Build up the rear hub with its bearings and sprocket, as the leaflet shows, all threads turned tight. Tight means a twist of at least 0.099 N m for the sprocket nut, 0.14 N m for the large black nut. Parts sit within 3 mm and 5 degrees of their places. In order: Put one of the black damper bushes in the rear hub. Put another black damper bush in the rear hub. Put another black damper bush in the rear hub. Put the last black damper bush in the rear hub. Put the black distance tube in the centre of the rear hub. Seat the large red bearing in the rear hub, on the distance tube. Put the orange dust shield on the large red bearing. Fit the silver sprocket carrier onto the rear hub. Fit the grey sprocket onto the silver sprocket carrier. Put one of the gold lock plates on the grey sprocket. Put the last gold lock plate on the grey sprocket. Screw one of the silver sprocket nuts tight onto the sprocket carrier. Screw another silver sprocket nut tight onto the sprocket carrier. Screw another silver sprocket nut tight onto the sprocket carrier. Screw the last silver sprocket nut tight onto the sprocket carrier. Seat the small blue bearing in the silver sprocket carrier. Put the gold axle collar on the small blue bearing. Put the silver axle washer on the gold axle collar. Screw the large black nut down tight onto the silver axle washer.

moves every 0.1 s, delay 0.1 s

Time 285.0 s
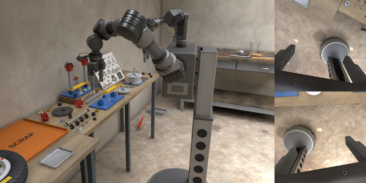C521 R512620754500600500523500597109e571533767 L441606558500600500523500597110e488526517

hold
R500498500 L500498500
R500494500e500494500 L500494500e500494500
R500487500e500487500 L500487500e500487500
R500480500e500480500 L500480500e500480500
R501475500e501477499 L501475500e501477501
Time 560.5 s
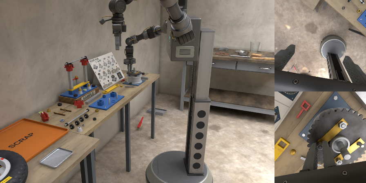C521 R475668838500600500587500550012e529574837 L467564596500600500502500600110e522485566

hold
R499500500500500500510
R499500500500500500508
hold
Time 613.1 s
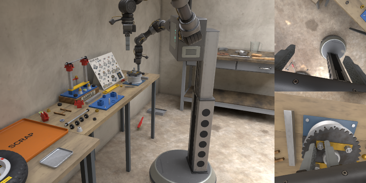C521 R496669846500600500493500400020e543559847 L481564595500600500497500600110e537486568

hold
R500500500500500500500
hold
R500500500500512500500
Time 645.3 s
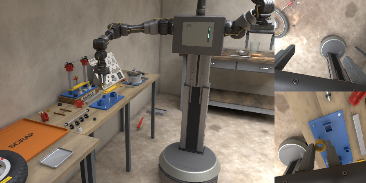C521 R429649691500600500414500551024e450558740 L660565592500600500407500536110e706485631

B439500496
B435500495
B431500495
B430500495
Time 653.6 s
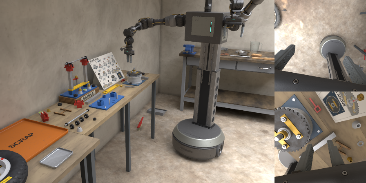C521 R471652870500600500435500576032e510560909 L661565706500600500423500563110e724485734

B546497427
B542497434
B535498446
R501500500 B527499460
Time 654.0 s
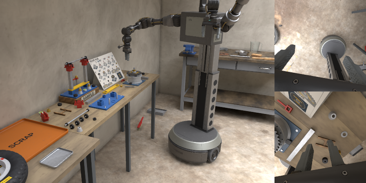C521 R466652894500600500452500588032e511560926 L618565695500600500437500578110e684485710

B518499474
R503497499 L506499501 B508499487
R502497499 L507499500
hold
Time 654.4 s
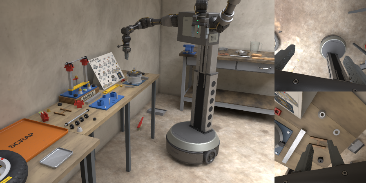C521 R464652902500600500458500591032e513560932 L603565694501600500442500582110e666485702

hold
hold
hold
hold
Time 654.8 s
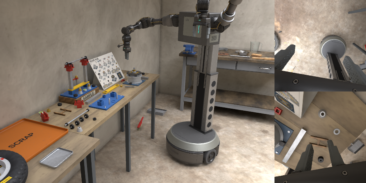C521 R465652902500600500458500591032e512560932 L605564694500600500442500582110e667485702

hold
R502499500
hold
hold
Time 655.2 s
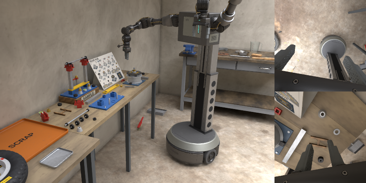C521 R465652902500600500458500591032e512560932 L605564694500600500442500582110e667485702

R500510509500500500511 B500500500
R501521520
R503533533
R503539539
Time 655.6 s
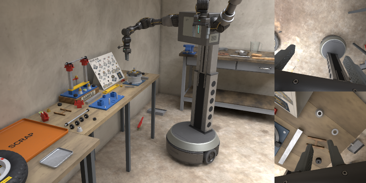C521 R465657906500600500458500591040e513561932 L604565694500600500442500582110e667485702

R503544540
R502548535500499500500
R501552522
R501554510
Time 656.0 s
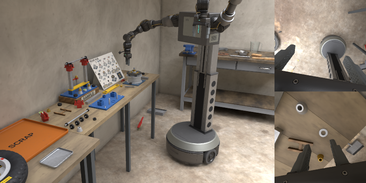C521 R466674921500600500457500590043e515568933 L605564694500600500442500582110e667485702

R501547503
R500534500
R500518500
hold
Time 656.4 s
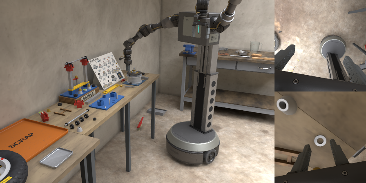C521 R467691922500600500457500590043e513579925 L604564694500600500442500582110e667485702

hold
hold
hold
hold
R499505500
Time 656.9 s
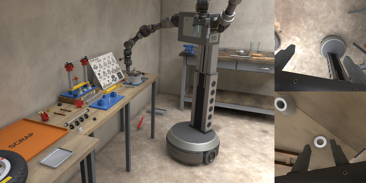C521 R467692922500600500457500590043e513581925 L604564694500600500442500582110e667485702

R499509500
R499512499
R499510500
R500507500
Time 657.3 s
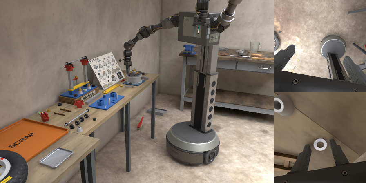C521 R466695922500600500457500590043e513583922 L604564694500600500442500582110e667485702

hold
R500500500
R500500500500500500460
R500500500500500500460
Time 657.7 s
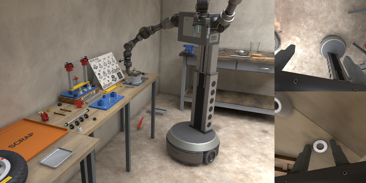C521 R466696922500600500457500590043e513585921 L604564694500600500442500582110e667485702

R500500500500500500460
R500500500500500500467
hold
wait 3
R500485500
